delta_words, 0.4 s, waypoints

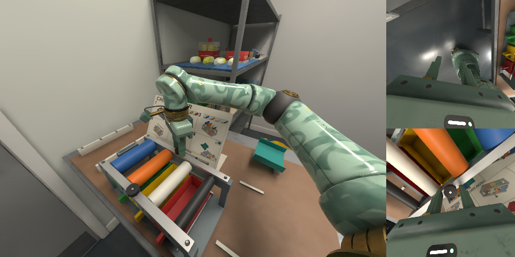R -47 295 328, 0 100 0, -45 0 89, 40. L -433 210 31, 1 100 0, 90 0 43, 44. Base. Head -28 33. Camera 470, 0 55 84, 100 0 0

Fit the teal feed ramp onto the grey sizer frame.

R right 25 up 35 away 1 tipaway 0 L right 0 B500500500 E500500
